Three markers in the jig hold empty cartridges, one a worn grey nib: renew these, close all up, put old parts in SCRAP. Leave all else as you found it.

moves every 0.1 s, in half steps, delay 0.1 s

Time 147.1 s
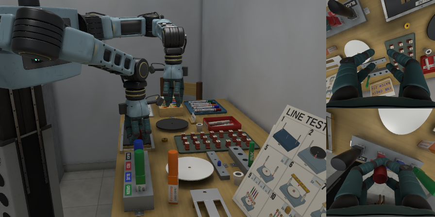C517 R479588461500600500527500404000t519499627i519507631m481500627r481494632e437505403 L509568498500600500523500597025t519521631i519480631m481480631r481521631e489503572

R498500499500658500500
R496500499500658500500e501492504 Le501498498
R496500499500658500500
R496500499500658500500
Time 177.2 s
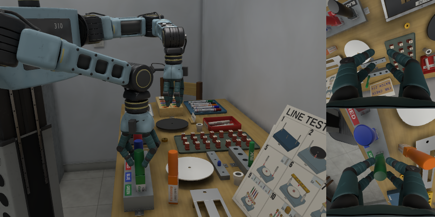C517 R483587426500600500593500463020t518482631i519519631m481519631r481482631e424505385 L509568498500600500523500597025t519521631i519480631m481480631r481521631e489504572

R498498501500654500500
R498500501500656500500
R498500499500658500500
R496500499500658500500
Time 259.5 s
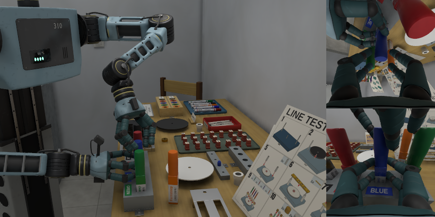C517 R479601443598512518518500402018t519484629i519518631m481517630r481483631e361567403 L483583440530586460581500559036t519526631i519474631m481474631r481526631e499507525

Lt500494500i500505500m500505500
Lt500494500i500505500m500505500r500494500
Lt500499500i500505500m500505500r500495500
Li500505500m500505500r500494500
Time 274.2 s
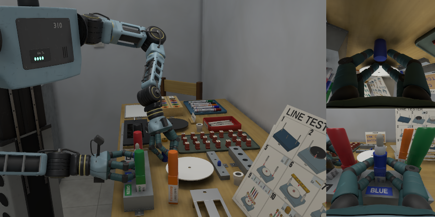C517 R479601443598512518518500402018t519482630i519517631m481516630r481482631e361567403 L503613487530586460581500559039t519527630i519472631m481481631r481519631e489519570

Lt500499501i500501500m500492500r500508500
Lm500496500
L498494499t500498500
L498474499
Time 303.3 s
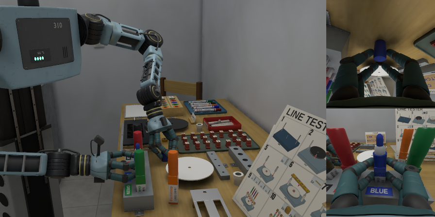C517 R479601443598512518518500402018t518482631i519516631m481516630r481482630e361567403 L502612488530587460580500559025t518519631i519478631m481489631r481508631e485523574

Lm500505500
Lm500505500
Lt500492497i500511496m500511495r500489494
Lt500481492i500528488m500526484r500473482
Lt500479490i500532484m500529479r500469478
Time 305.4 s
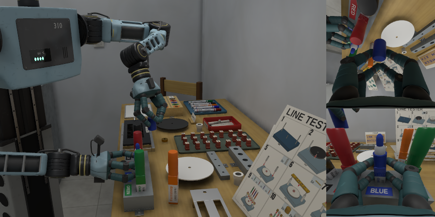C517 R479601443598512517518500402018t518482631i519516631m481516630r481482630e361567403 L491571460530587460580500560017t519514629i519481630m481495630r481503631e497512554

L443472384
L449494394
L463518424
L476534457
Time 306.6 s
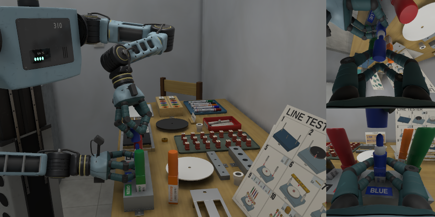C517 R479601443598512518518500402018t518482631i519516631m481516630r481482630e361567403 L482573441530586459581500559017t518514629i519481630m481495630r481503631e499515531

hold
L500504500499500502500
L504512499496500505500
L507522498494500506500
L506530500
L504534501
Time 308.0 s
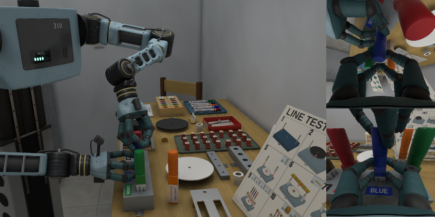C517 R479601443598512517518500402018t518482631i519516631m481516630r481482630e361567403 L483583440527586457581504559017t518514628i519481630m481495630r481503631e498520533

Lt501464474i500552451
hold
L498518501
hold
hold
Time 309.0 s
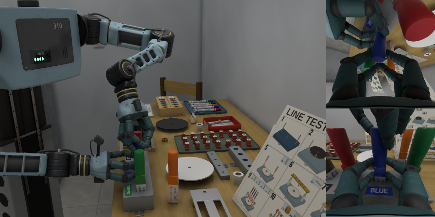C517 R479601443598512518518500402018t518482631i519516631m481516630r481482630e361567403 L484584440527586457581504559016t519513628i519481630m481495630r481503631e498520533

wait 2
L496500501t500472483i500545467m500541462r500459460
Lt500490496i500518493m500517491r500482490
Lt500501500i500499500m500499500r500501500
Lt500503500i500497500m500497500r500503500
L498500501t500504500i500495500m500495500r500505500
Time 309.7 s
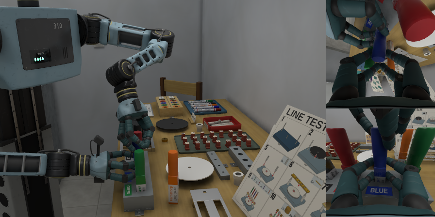C517 R479601443598512517518500402018t518482631i519516631m481516630r481482630e361567403 L483584440527586457581504559022t518516628i519478631m481492631r481506631e498520533

Lt500514502i500488500m500482500r500521500
Lt500517502
Lt500513502i500496500m500485500
Lt500501501i500503500
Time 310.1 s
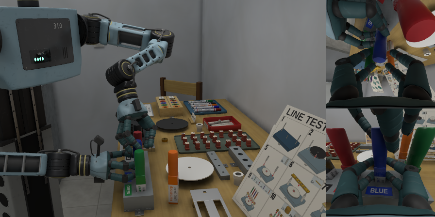C517 R479601443598512518518500402018t518482631i519516631m481516630r481482630e361567403 L483584440527586457581504559047t518531630i519469631m481476631r481524632e498520533

Lt500496500i500504500
Lt500495500
hold
L498496501
L498482501
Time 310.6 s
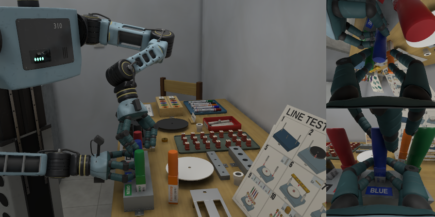C517 R479601443598512518518500402018t518482631i519516631m481516630r481482630e361567403 L483584440527586457581504559039t518527631i519472631m481473631r481527631e498520533

L498464501
L498442501
L499428502
L499428502
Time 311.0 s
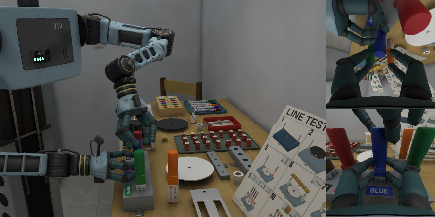C517 R479601443598512518518500402018t518482631i519516631m481516630r481482630e361567403 L483578440527586457581504559038t518527631i519472631m481473631r481527631e498517533

L498438499
L498458499
hold
hold
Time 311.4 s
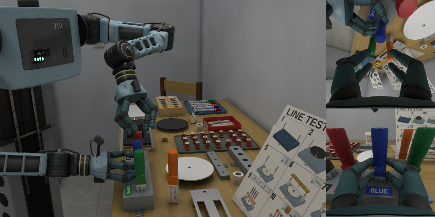C517 R479601443598512518518500402018t518482631i519516631m481516630r481482630e361567403 L483569440527586457581504559038t518527631i519472631m481473631r481527631e499513534

hold
hold
hold
Rt500522490i500468482m500466478r500535478 L509498519500492500500t500501500i500499500m500499500r500501499
R496498501t500499500i500501500m500499500r500500499 L521496540500484500500
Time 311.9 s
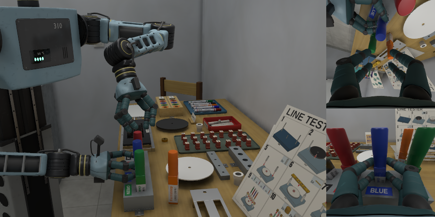C517 R479601443598512518518500402018t518482631i519516631m481516630r481482630e361567403 L483569440527586457581504559038t518527631i519472631m481473631r481527631e499513534

R482496499t500498500i500502500m500502500r500498500 L537494570500472500500r500501500e499490558
R464494495t500496500i500504500m500504500r500496500 L551494593501464498500e496486576
R444492493t500491500i500510500m500509500r500492500 L561492609502458499500
R428488489t500498500i500504500m500503500r500498500 L565490616502454499500
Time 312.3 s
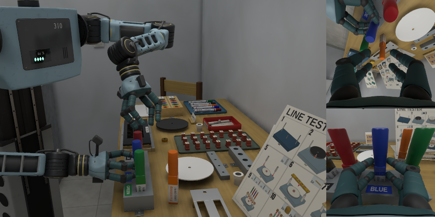C517 R477601443598512517518500402026t518478631i519520631m481520630r481478631e358565402 L490568451533586461572504570040t518528631i519472631m481472631r481528631e499511545

R416484487t500488500i500514500m500514501r500487500 L566490619504454499500
R410476485t500488500i500513500m500514501r500488501 L568492619504452499500
R404466485 L568492619504452499500
R404456485m500508500 L568492619502452499500
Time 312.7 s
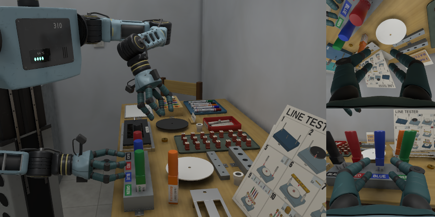C517 R464598441598512518518500402052t518465631i519533631m481532631r481466631e349558396 L500567469541586471553503585040t518528631i519472631m481472631r481528631e495510560

R416456487r500497500 L568490621502452499500
R434464490 L568490621502452499500
R460476494 L568490619502452499500
L566492612504454499500
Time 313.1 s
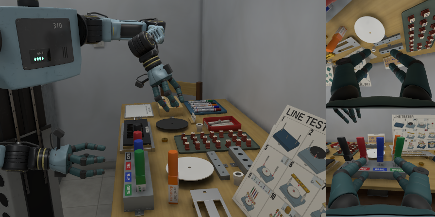C517 R451592438598512518518500402059t518462631i519538631m481538631r481462631e342549390 L512565490548587485527502596040t518528631i519472631m481472631r481528631e488509574

R492494500 L556492597502460499500
L542494574502470499500
L525496547
L511496524502490499500
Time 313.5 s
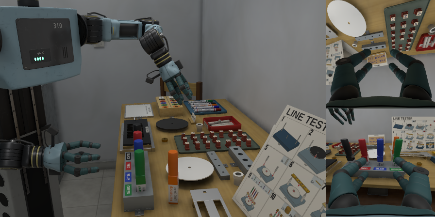C517 R450591438598512518518500402059t518462631i519538631m481538631r481462631e341549389 L519564502550587494511501599040t518528631i519472631m481472631r481528631e482508581

L503498509
R498500499
hold
L498498501500500500500
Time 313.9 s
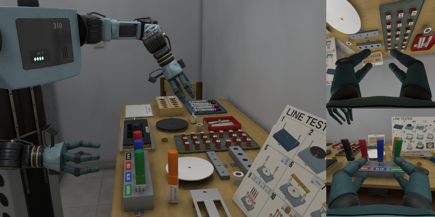C517 R450591438598512518518500402059t518462631i519538631m481538631r481462631e341549390 L521564504550587496508500600040t518528631i519472631m481472631r481528631e482508581

hold
hold
hold
hold
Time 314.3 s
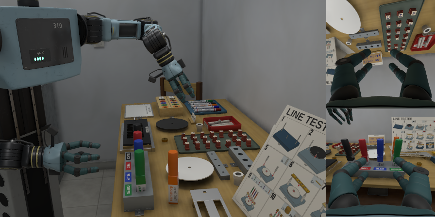C517 R450591438598512518518500402059t518462631i519538631m481538631r481462631e341549389 L521564504550587496508500600040t518528631i519472631m481472631r481528631e482508581

hold
hold
hold
hold
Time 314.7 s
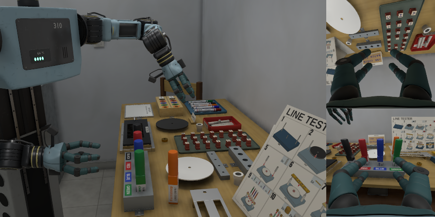C517 R450591438598512518518500402059t518462631i519538631m481538631r481462631e341549389 L521564504550587496508500600040t518528631i519472631m481472631r481528631e482508581

hold
hold
hold
hold
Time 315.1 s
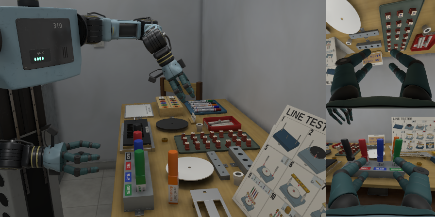C517 R450591438598512518518500402059t518462631i519538631m481538631r481462631e341549389 L521564504550587496508500600040t518528631i519472631m481472631r481528631e482508581

done
